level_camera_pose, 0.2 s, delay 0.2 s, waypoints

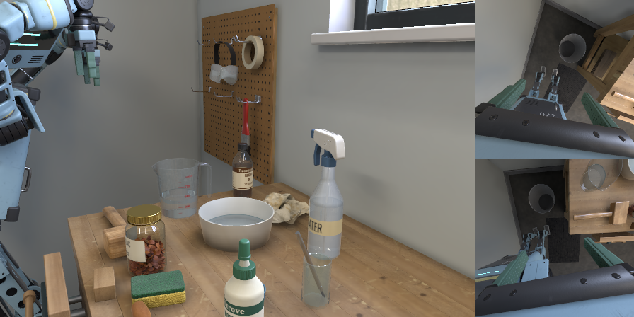R -460 58 1247, 2 100 4, 59 2 -81, 110. L -564 109 1583, 0 100 0, 59 0 -81, 110. Camera 480, 0 25 97, 100 0 0
R385515562502600504559502419110 L359527646500600500559500419110

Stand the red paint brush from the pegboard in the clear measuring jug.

R393523553509596525561514422110
